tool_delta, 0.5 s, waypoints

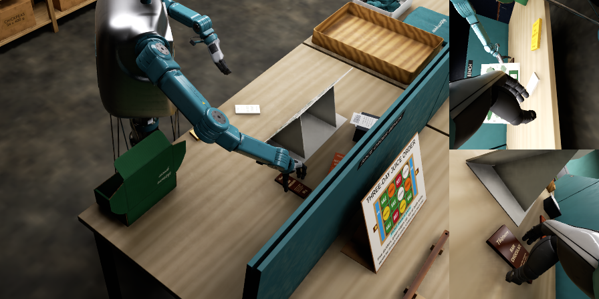R 330 1477 1289, 16 98 -14, 65 0 76, 77, tips 15 0 124, 21 92 126, 4 93 126. L 67 1378 1870, 55 83 10, -19 0 98, 32, tips 15 -23 124, 21 -70 125, 4 -70 125. Base. Camera 2300, 3 71 70, 100 -4 0

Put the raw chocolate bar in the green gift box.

R502500507500500501487t500510501i500493500m500492500 L500500500t500500500m500499500 B500500500
